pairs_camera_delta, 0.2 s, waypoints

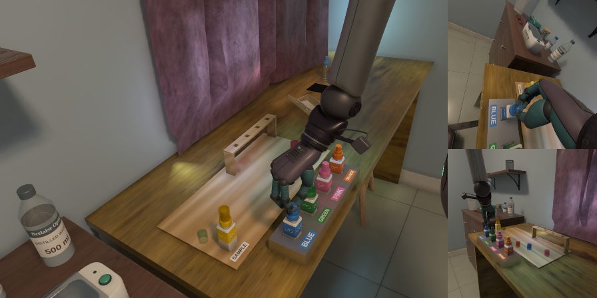R 150 118 739, 10 84 53, -93 27 -25, 6, tips 14 36 124, 24 55 125, 7 58 125, -9 40 58, -21 40 53. Base. Camera 635, -9 -84 -54

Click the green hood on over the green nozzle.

position x=+0 y=+1 z=+0 rotation rx=+0.5 ry=+2.7 rz=+1.8 grip=-1 thumb thumb_x=+0 thumb_y=-1 thumb_z=+0 index index_x=+0 index_y=+1 index_z=+0 middle middle_x=+0 middle_y=+1 middle_z=+0 ring ring_x=+0 ring_y=+0 ring_z=+0 little little_x=+0 little_y=+0 little_z=+0 | base forward=+0 left=+0 turn_left=+0.0
